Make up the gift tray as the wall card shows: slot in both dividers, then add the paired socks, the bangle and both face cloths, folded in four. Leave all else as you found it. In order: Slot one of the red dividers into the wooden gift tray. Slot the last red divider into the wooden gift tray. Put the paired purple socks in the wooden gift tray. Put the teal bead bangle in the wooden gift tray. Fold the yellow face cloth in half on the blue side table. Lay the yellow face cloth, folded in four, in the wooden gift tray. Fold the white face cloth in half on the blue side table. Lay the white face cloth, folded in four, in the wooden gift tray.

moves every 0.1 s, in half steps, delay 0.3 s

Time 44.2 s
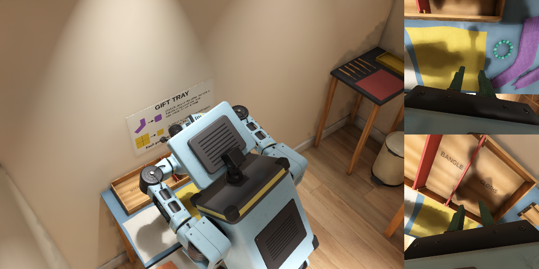C547 R470881559500600500518500598032e544823579 L507881530501600500593500538032e446815483

B500498424
B499498423
B499498423
R501500498 B499498426
B499499431
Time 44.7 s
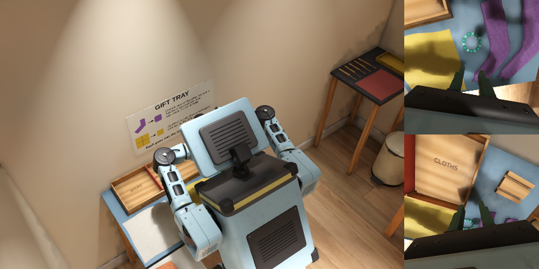C547 R500881577500600500542500591032e577823577 L529881539500600499599500514032e458815509

B499499438
B500499446
B500499456
B500499468
B500499480
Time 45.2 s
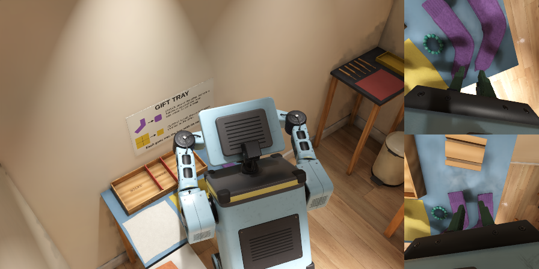C547 R537881586500600500565500576032e611823566 L555881542500600499599500487032e479815532

hold
hold
hold
hold
hold
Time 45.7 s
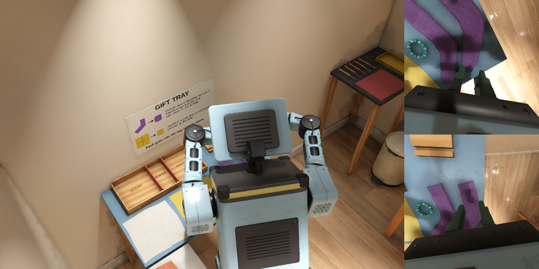C547 R552881587500600500572500569032e624823560 L565881542500600499597500477032e488815539

R494528501500502500500 L499528502
R487560501500506500500 L496558502500498500500
R483584503500508500500 L495578504
R483588503500508500500 L495584504502496501500
R490578501500506500500 L496576502e506536502
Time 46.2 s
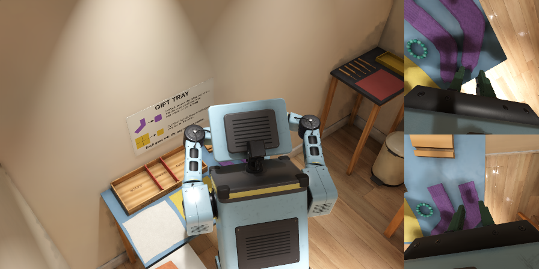C547 R551883587500600500573500569032e623824560 L565883542500600500597500477032e488816539

R494558498 L500558500e504526501
R497530501 L500530500e500514500
R500510500
hold
hold
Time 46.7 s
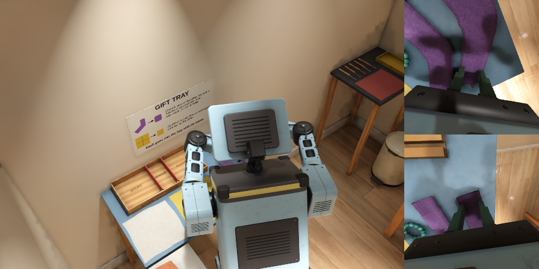C547 R548903588500600500576500564032e618835560 L564902542500600500598500479032e489826540

hold
R500506500 L500504500
L500506500
R501506498 L500508500
R501506498500500500490 L500508500498500499490
R501506498500500500490 L500508500498500499490
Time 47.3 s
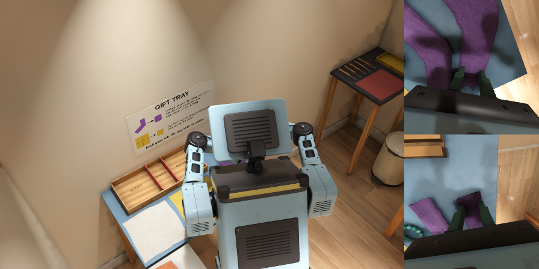C547 R548904588500600500576500564032e618835560 L564904542500600500598500479032e489827540

R500506500497500501490 L500508500500500500490
R502508501497500501492 L500508500500500500493
R503508499500500500490 L498506499500500500490
R501506498500500500494
R501506498498500499495 L499508502499500502495
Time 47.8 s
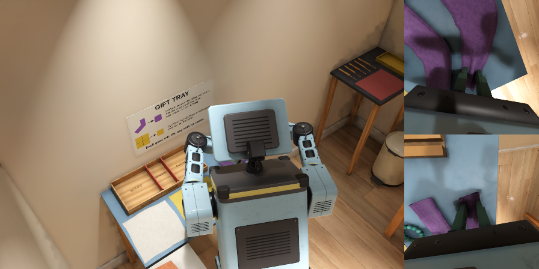C547 R548904588500600500577500564020e618835560 L564904542500600500598500479020e489828540

L500508500499500502495
R501508498
hold
hold
R498480496 L495478497
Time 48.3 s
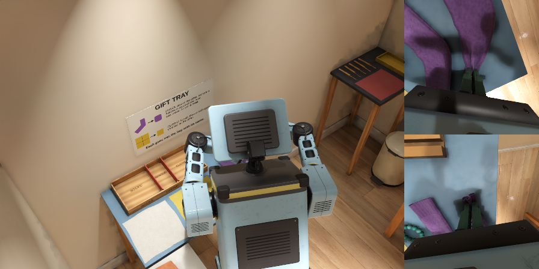C547 R548904588500600500577500564004e618835560 L564904542500600500598500479004e489828540

R489452491499498502500 L488450492500502500500
R467436478 L466436479
R442444461 L444444462500502500500
R422470448 L425470450498502499500e426468489
R420500446 L422500448498504499500e430486486
R439530459498502499500 L440530460
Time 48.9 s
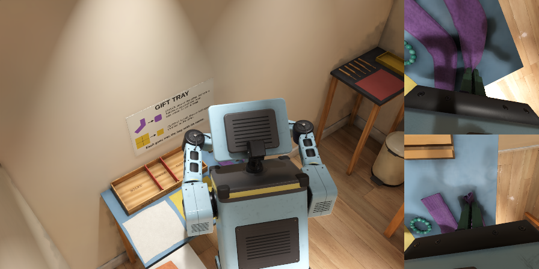C547 R545896586499600500576501565004e617831560 L561896540500600500598500478004e485823540

R463548475500502500504 L466548475499500502505
R483548489 L486548488499500502500
R493538496500500500526 L493538496500500500524
R497522498 L497522498500500500500
R498508499
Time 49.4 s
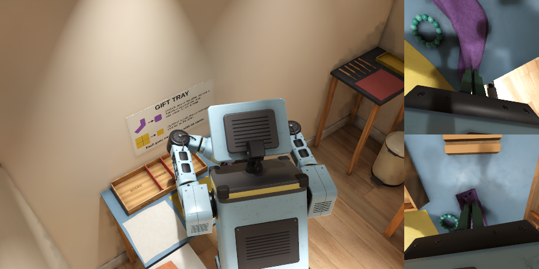C547 R528898574500600500577500564006e603833559 L544898529500600500597500477008e470822538

hold
hold
R500472500
R504444501 L500496500
R523428501500510500500 L500472500
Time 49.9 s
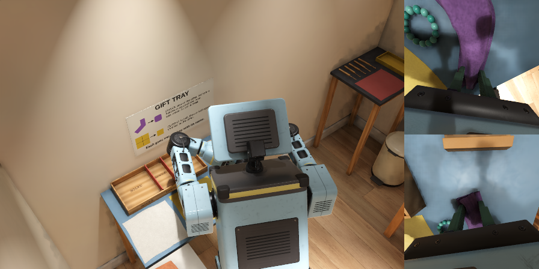C547 R527903574500600500577500564032e601836559 L544903529500600500597500476032e470825538

R549430502500520500500 L501450503500502500505
R576448505500530500500 L501444513500516500500
R594472508500538500500 L503452521500532500500
R602484506497542501500e599484496 L504466527500546500500e501476496
R600484505497542501500 L504480529499556502500e503482499
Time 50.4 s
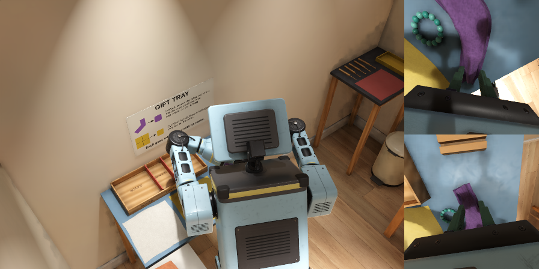C547 R534888574500600500583500556032e607828560 L544896529500600500597500475037e469822537

R600484505500542500500 L505488532500562500500
R602484506500542500500 L505490532500562500505
R602484506498542499500 L505490535500562500500
R599484506498542499500 L505490535500562500507
R601484508498542499500 L505490535502562501500
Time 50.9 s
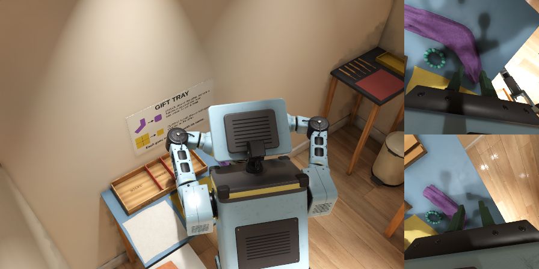C547 R561883575499600500598501521032e633824558 L545888537500600500574500433037e468817537

R601482508500542500500e582488456 L504490534502560501500e507492500
R602484506501542498500e578486451 L506490531500556500500
R600484505499542497500 L504490527500548500500
R600484505498542499500 L502494516500530500500
R599484506500542500500 L501500506500510500505
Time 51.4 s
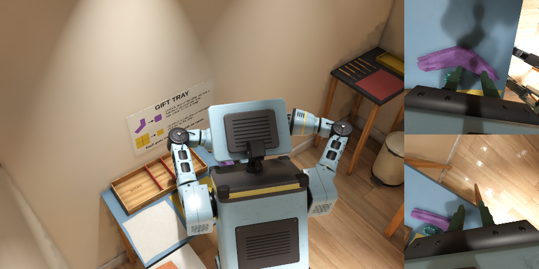C547 R588878577499600500598501481032e658822548 L546886546500600500526500404044e470817537

R592484506500538500500
R577486504500532500500 L500500500
R544492503500518500500 L497500501500500500497
R516498501
L500500500
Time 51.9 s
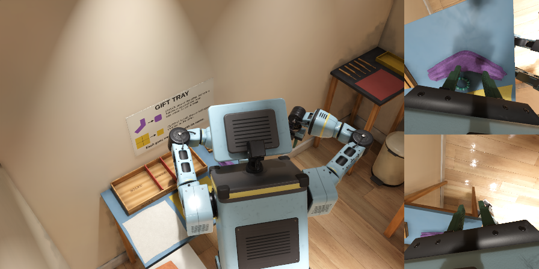C547 R614874578499600500584501447032e675822534 L547885549500600500509500400049e471817537

hold
hold
hold
L501524498
L501548496500498500500
L501566496
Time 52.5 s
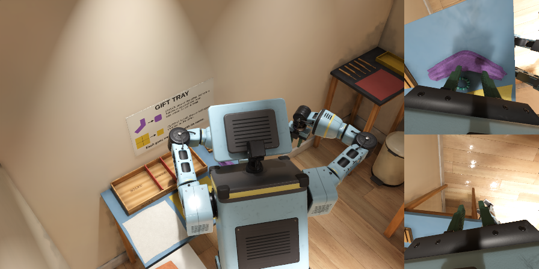C547 R618874578499600500582501442032e679822530 L547885549500600500509500400046e471817537

L502572497500498500500
L501566498
L500550500e506522502
L500526500
hold
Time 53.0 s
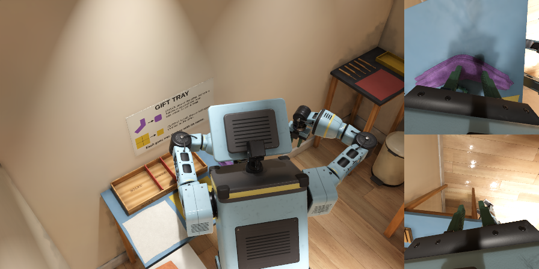C547 R618874578499600500582501442032e679822530 L547899548500600499510499401046e472825538

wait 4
L500504500
hold
hold
L498506499
L498506499500500500490
L500506500
L500506500500500500490
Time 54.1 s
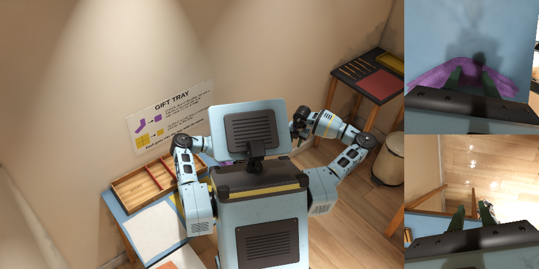C547 R618874578499600500582501442032e678822530 L547904548500600500510500401046e473828538

L498504499500500500490
L498506499500500500490
L500506500500500500490
L500506500500500500490
L498506499499500502492
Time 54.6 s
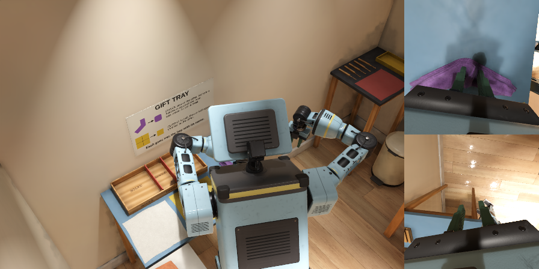C547 R618874578499600500582501442032e679822530 L547904548500600500510500401021e473828538

L497506498499500502495
hold
hold
hold
L491482506
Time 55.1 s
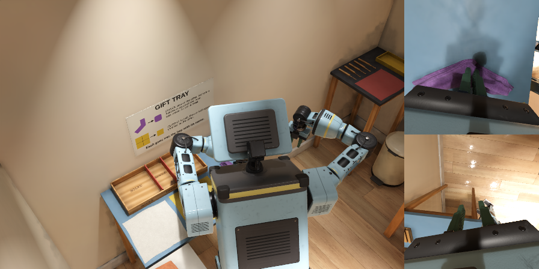C547 R618874578499600500582501442032e679822530 L547904548500600500510500401006e473828538

L485456512
L479430520
L473414525498498499500
L470406530e468444486
L469410532500500500500
L472424527
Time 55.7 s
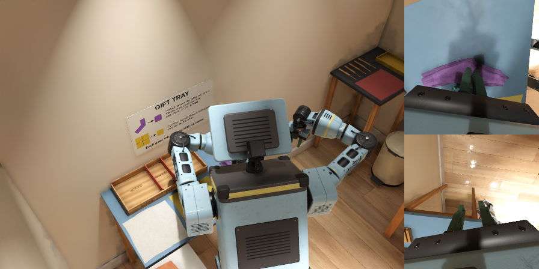C547 R618874578499600500582501442032e679822530 L544896550499600500510500401006e470823538

L482448517
L504494498
L526536476
L540560462
L544562460
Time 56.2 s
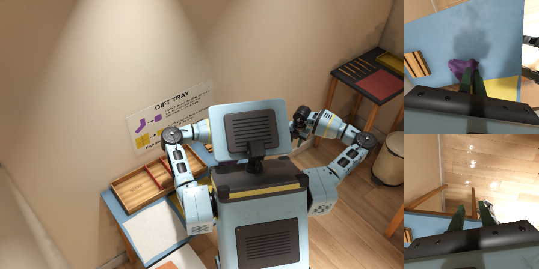C547 R618874578499600500582501442032e679822530 L537874557500600500511500401006e463812534

L543562457e537522513
L542560459
L539556464
L534552467
L529546471
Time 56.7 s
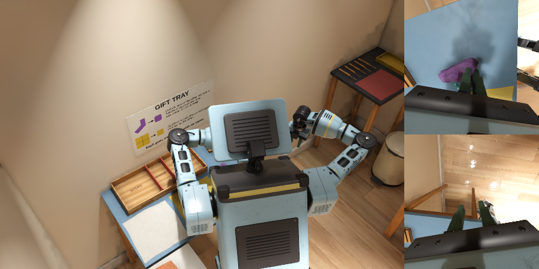C547 R618874578500600500582501442032e678822530 L547888548500600500511500401006e471819538

L527540475500500500520
L523524480
L519510482501500498521
L517498482
L516492484
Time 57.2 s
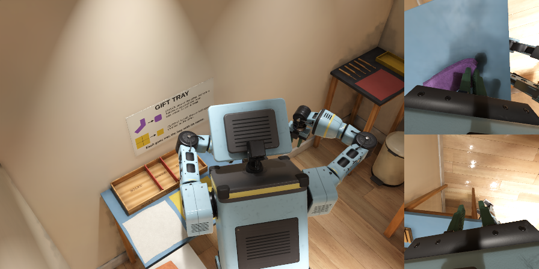C547 R618874578500600500582501442032e678822530 L555901540500600500511500401011e480826540

L511492491
hold
hold
hold
hold
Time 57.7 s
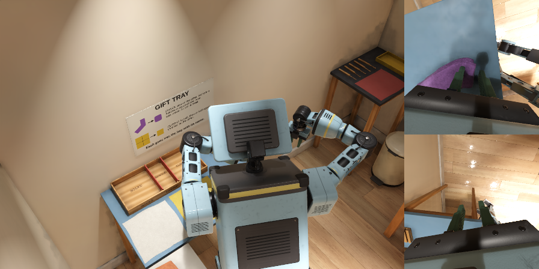C547 R618874578499600500582501442032e678822530 L560901535500600500511500401032e484827540

L500476500
L499450502500498500506
L492438509500490500500e485458497
L483442515499478502500
L474456524499462502500
L468472529500448500508
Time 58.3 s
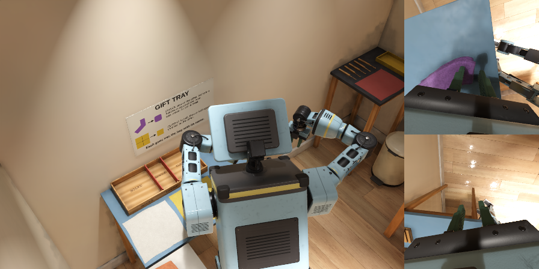C547 R618874578499600500582501442032e679822530 L560896536500600500511500401038e484824540

L465482534500442500500
L465486534500442500504
L466488533500448500500e471488493
L472488527500458500500e476488493
L483494515500474500500e486492496
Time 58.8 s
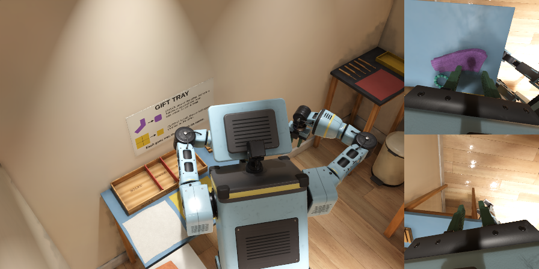C547 R618874578499600500582501442032e679822530 L553885542500600500547500412046e476817539

L494498506
hold
hold
hold
L509522494500504500500
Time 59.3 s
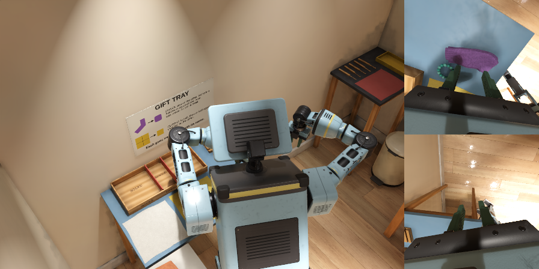C547 R618873578499600500582501442032e679822530 L547883548500600500572500431050e471815537

L518546491500508500500
L523566487500512500500
L522572488500512500500
L514566490e518534505
L506550494e508524503
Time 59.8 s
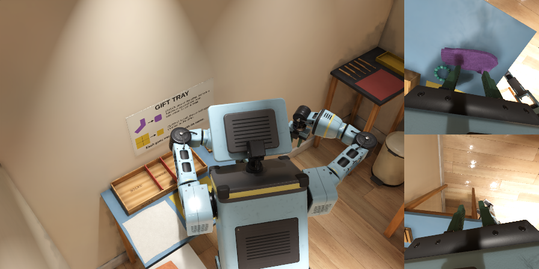C547 R618874578499600500582501442032e678822530 L549888547500600500570500429050e473818538

L503528499e502514501
Le500506500
hold
hold
hold
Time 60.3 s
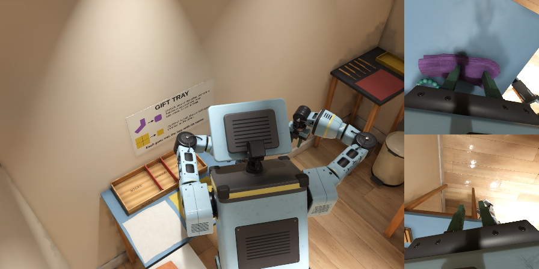C547 R618874578500600500582501442032e678822530 L552903545500600500566500425050e477826539

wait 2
L500504500
hold
L498504499
L498504499498502499490
L500506500498502499490
L500506500500500500490
L501504498500500500490
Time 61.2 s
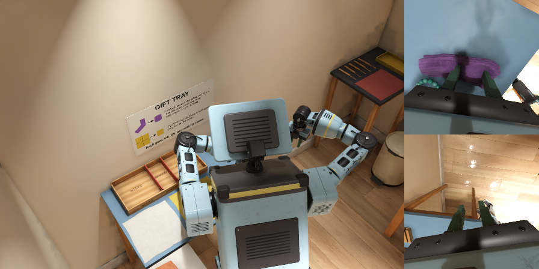C547 R618874578499600500582501442032e679822530 L552903545500600500566500425050e477826539

L499504497498500499490
L500506500498500499490
L500506500500500500490
L500504500500500500490
L498506499500500500491
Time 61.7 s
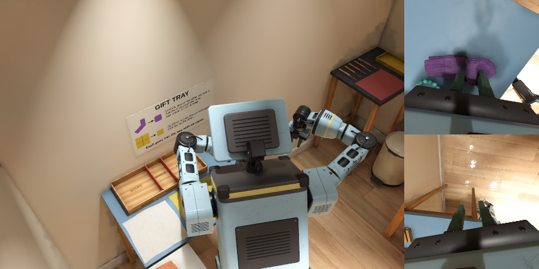C547 R618874578499600500582501442032e679822530 L552903545500600500566500425022e477826539

L498506499500500500493
L498506499498500499494
L498506499498500499494
L498506499500500500495
L498506499500500500495
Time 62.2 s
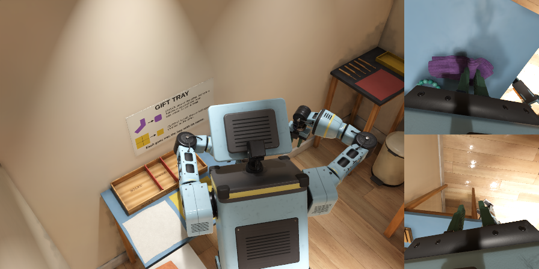C547 R618874578499600500582501442032e679822530 L552903545500600500566500425011e477826539

hold
hold
L498480499
R496502499500504500508 L498452499499500502500
R477504484500518500500 L499426502
R455508467500534500515 L500412500
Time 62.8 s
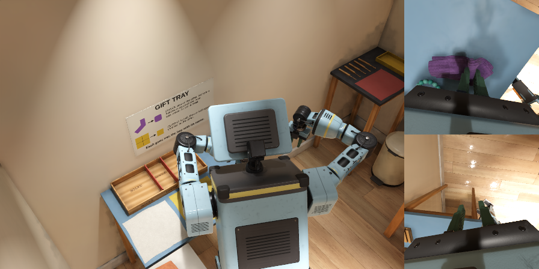C547 R618874578499600500582501442032e679822530 L552903545501600500566500425011e477827539

R436512452500548500500e480496523 L497402501e493442493
R426516445500554500513e470492530 L491402503e488444489
R421516442499558502500 L467416517500508500500e467454485
R420516444499560502512 L442436533500518500500
R420518444499560502500 L422462544500522500500
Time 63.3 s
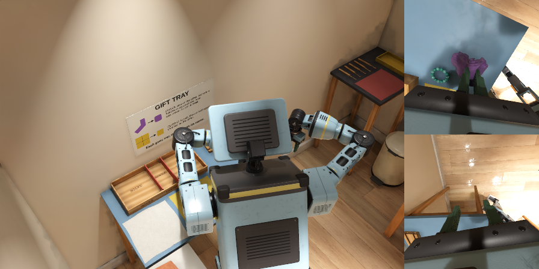C547 R609875572500600501567500425052e676822533 L552883545500600500566500425010e475816538

R421516445499558502508 L413482547500524500500
R433514450499552502500 L410496548499526502500
R446510459500542500500 L410500551501526503500
R470506477500524500500 L410502551502526501500
L410500551500526500500e449506473
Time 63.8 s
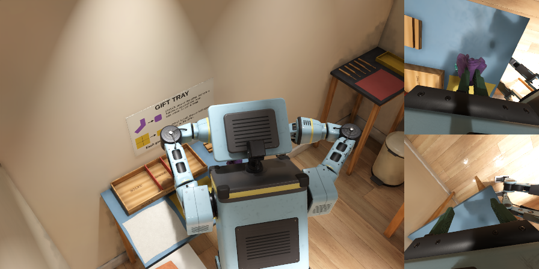C547 R588880557500600501519500402086e664822544 L536868554500600500554500416010e461810533

Re503496499 L412500549500526500500e453506473
L412498549502526501500e459506475
L410500551502526501500e464510478
L410500551500526500500e471506478
R500502500 L412502549500526500500
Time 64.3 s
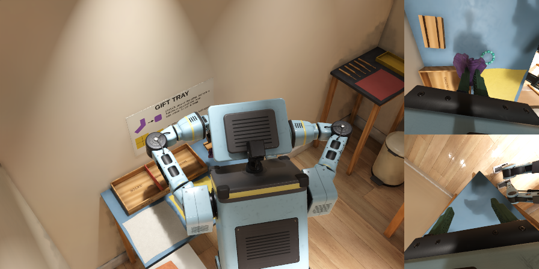C547 R581881552500600501499501400086e657822548 L512868567500600500532500405010e446813526

L412500549502526501500
L419498545502524501500
L431500538499520502500
L461500522
L487500508502504501500
